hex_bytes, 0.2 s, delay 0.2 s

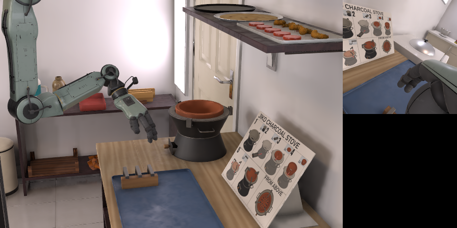R -103 667 1680, 24 97 6, 54 -8 -84, 98, tips 19 -3 149, 31 114 150, 9 114 150, -13 49 79. Base. Camera 860, 0 33 94, 100 0 0

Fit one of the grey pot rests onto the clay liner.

65A83893883270D962277800800800800800800800800800800800800800800800
